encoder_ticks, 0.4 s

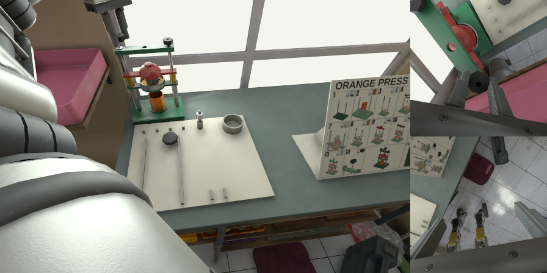R joints 124 33 -109 73 -63 99 -143, 505 -211 407, 0 0 -100, 0 -100 0, 110. L joints 123 74 -115 49 93 -101 69, 385 643 318, 0 -1 -100, -100 -10 0, 29. Torso joints 469. Base. Head 41 48. Camera 99 52 540, 50 44 -74, 66 -75 0
3459,2426,809,2882,1327,3171,426,110,3444,2885,744,2605,3103,897,2838,29,469,0,0,2048,2519,2594

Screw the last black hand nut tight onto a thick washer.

3459,2426,809,2881,1327,3171,426,110,3404,2830,752,2437,3102,908,2803,19,469,0,0,2048,2518,2594
